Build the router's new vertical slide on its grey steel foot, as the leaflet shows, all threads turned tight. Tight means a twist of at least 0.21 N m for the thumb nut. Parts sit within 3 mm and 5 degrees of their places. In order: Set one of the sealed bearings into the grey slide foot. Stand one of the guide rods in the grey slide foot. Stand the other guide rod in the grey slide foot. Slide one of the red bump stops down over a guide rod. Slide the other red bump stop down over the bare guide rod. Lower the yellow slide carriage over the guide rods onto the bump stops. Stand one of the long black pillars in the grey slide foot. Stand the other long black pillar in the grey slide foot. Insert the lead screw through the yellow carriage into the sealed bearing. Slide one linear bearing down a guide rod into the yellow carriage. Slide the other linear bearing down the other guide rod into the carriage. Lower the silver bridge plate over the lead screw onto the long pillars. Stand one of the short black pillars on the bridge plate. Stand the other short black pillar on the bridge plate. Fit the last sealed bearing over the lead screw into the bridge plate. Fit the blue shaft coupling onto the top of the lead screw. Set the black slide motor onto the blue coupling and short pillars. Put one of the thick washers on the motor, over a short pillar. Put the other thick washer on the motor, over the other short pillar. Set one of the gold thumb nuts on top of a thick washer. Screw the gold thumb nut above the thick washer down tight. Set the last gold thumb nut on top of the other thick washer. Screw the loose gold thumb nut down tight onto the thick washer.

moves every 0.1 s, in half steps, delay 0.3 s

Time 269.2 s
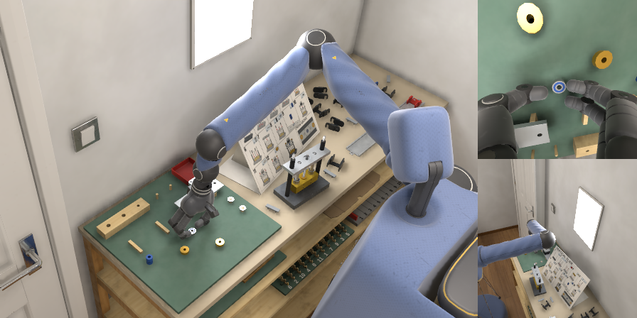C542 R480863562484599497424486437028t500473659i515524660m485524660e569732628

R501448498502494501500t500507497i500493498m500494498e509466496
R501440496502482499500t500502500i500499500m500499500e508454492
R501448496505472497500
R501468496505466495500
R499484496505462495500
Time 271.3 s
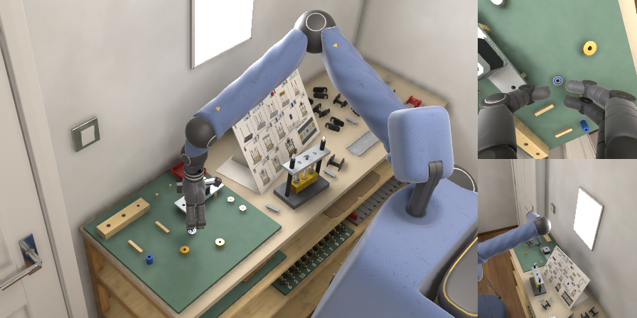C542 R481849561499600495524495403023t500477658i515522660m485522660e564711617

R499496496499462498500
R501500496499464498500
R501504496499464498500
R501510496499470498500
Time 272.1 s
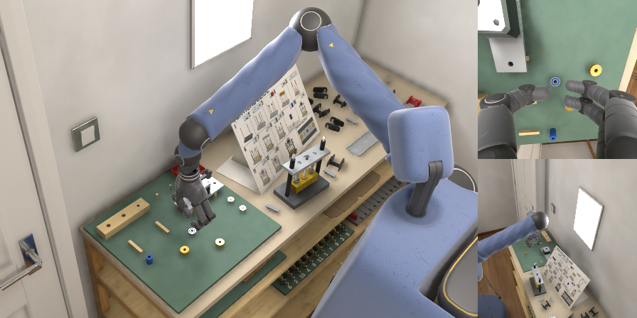C542 R482849561507600494571491430023t500477658i515522660m485522660e559707611

hold
hold
R497516497e489510495
R493534496
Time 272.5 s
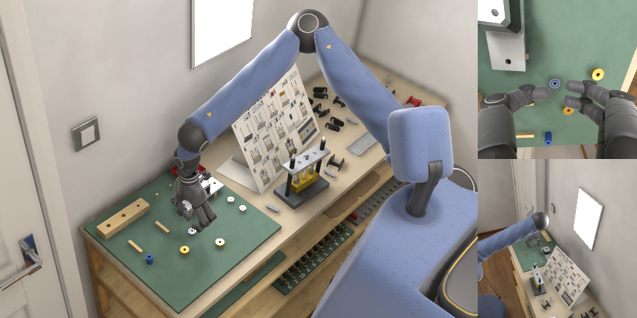C542 R482851561507600494574491434023t500477658i515522660m485522660e558708611

R495542497
R499542498
R501536498
R501524496
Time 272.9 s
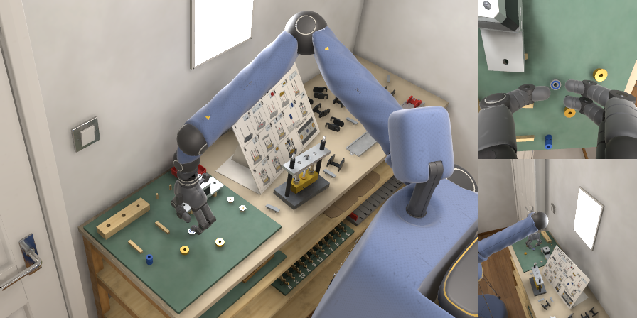C542 R481855560508600494574491433023t500477658i515522660m485522660e556710610

R501512496
hold
hold
Rt500499501
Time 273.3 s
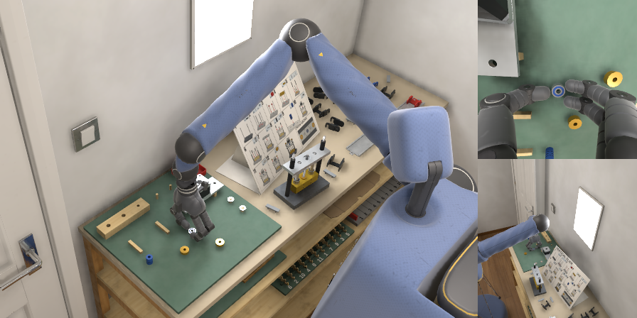C542 R481863560508600494574490433023t500477658i515522660m485522660e554715611

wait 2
Rt500504501i500495500m500495500
hold
Ri500495500
Rt500503500i500495500m500495500
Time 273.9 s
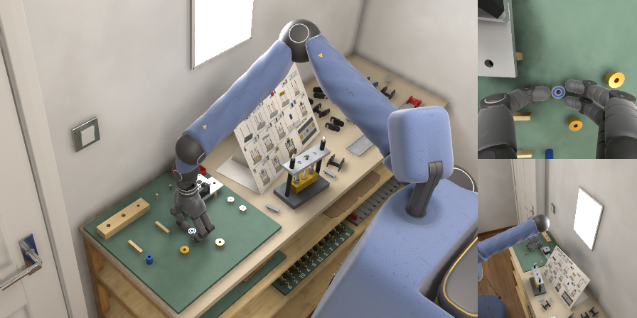C542 R481864560507600494574491433022t500477658i515522660m485522660e554716611

Rt500498500i500495500m500495500
Rt500498500i500499500m500501500
Rt500504498i500497498m500497498
Rt500511495i500494496m500494496
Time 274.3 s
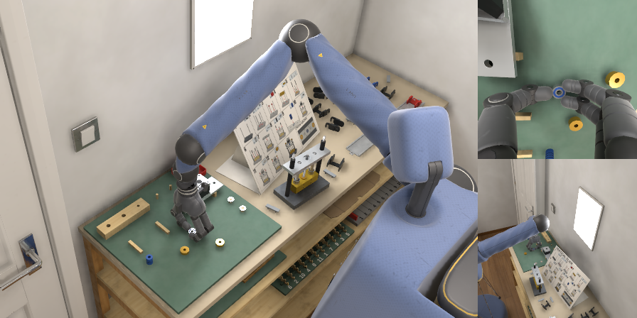C542 R481864560507600494574491433013t500481658i515516660m485516660e554716611

Rt500514492i500490494m500490494
Rt500513493
Rt500514493i500488494m500488494
hold
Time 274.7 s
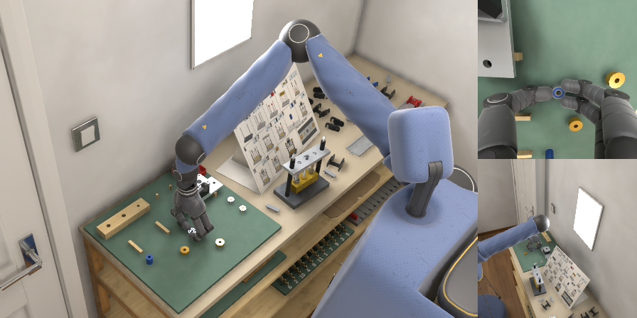C542 R481864560507600494574491433011t500482658i515515660m485516660e554716611

hold
hold
R504476499
R511452505
R531434516e544454513
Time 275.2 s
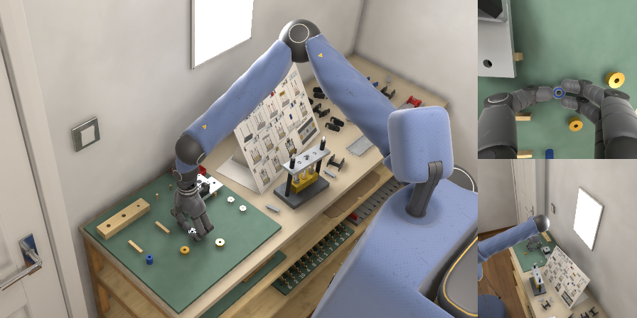C542 R481864560507600494574491433011t500482658i515515660m485516660e554716611

R553426528500502500500e564446523
R565424535e579446531
R569426538500502500500e584452534
R571430539501502498500e585456530
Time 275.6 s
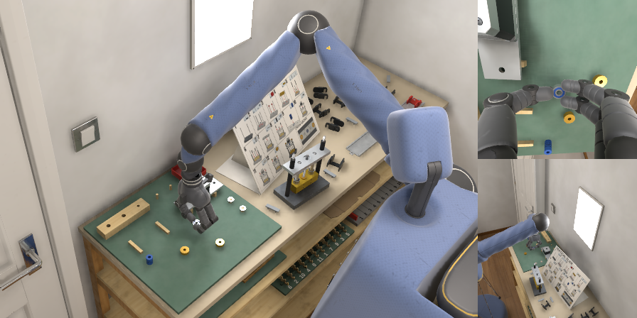C542 R486854563507600494574491433011t500483658i515515660m485516660e559709613

R572432539501502498500e588458527
R572434539499502498500e592460526
R572434541499504498500e593462522
R574434542e594464518
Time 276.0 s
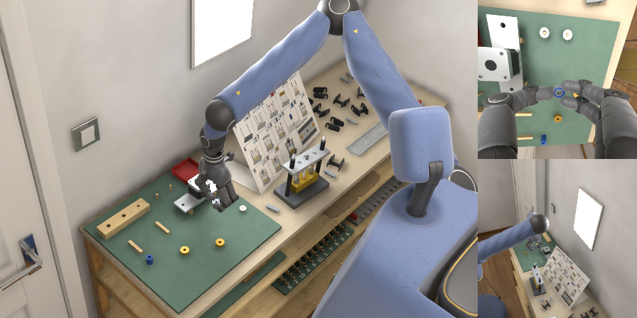C542 R501838572506600494573492432011t500483658i515515660m485516660e578698619

R574434542501502498500e597468515
R576438542501502498500e600472513
R577442545501504498500e602478512
R581448546e603482510
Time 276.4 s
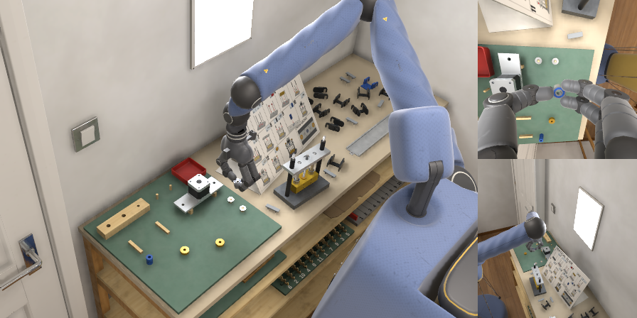C542 R517824581506600494571491430011t500483658i515515660m485516660e600688624

R583454546501502498500e603488508
R584460549501504498500e605496509
R586468549e603504508
R590480552501504496500e603510508
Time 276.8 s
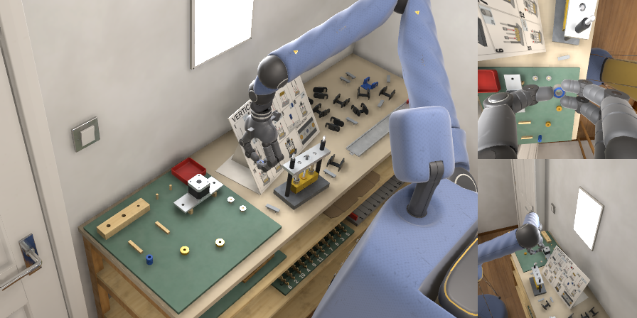C542 R534813592506600493570491429011t500483658i515515660m485516660e623683627

R592490553e601520510
R589502554502504499500e599530509
R586516551e593536510
R572540541501502498500e568544516
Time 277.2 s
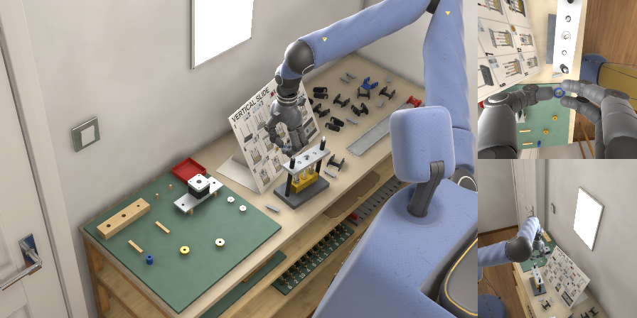C542 R553807603506600493568491427011t500483658i515515660m485516660e647683629

R552556530
R529556516e518556527
R511540505502502499500e508556527
R502520499e504538517
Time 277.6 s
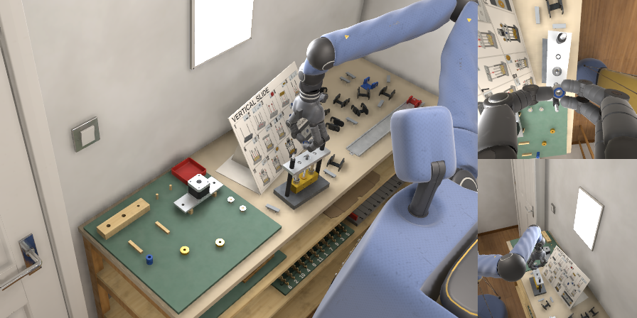C542 R570813613506600492566491426011t500483658i515515660m485516660e667690631

hold
hold
hold
hold
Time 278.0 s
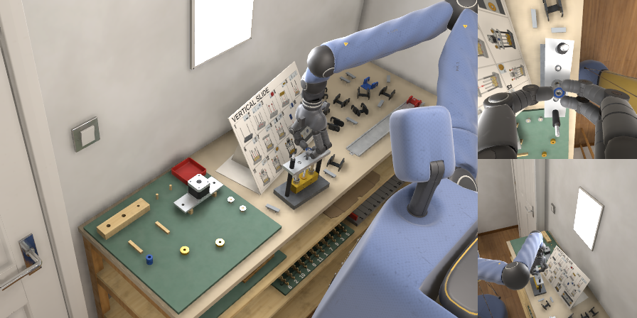C542 R573821615506600493566490425011t500483658i515515660m485516660e669700636

R499500498
R499504498
R499508498
R499508496
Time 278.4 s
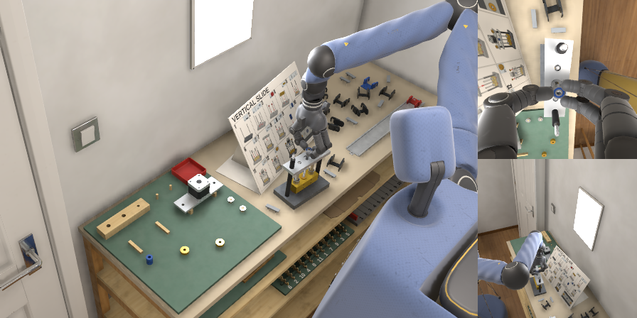C542 R573821615506600493566491425011t500483658i515515660m485516660e669700636

R499508496
R501508496
R501508498
R501506498
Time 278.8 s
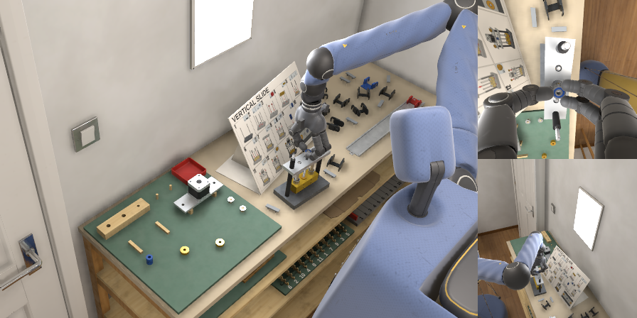C542 R572823615507600493566491425011t500483658i515515660m485516660e669701636

R501506498
R501508496
R499508496
R499508498
